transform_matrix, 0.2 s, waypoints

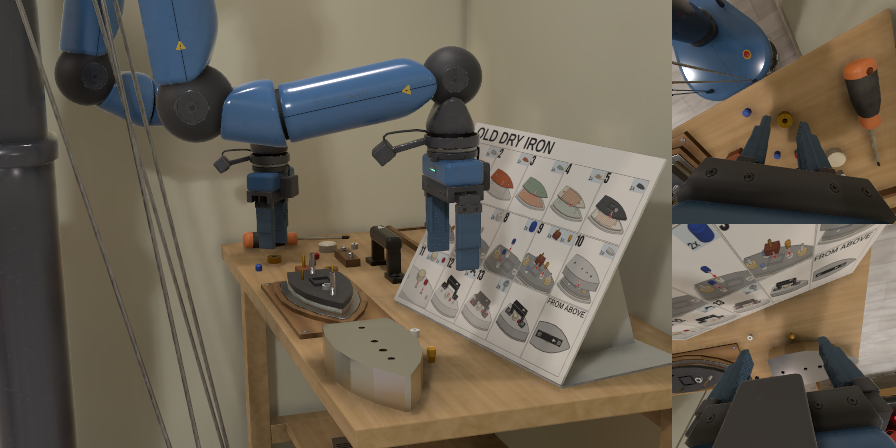R 421 -300 942, 0 0 -100, 0 -100 0, 94. L 300 263 842, 0 0 -100, 62 79 0, 37. Base. Camera -77 -1615 1296, 25 94 -22, 97 -26 -3
right matrix: 1.000 0.000 -0.001 0.421 0.000 -1.000 0.000 -0.300 -0.001 0.000 -1.000 0.942; gripper: 0.094
left matrix: -0.785 0.619 -0.002 0.300 0.619 0.785 0.001 0.263 0.003 0.000 -1.000 0.842; gripper: 0.037
base: 0.000 0.000 0.000

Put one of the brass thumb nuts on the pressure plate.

right matrix: 1.000 0.000 0.000 0.421 0.000 -1.000 0.000 -0.300 0.000 0.000 -1.000 0.942
left matrix: -0.785 0.619 -0.002 0.301 0.619 0.785 0.001 0.263 0.003 0.000 -1.000 0.836
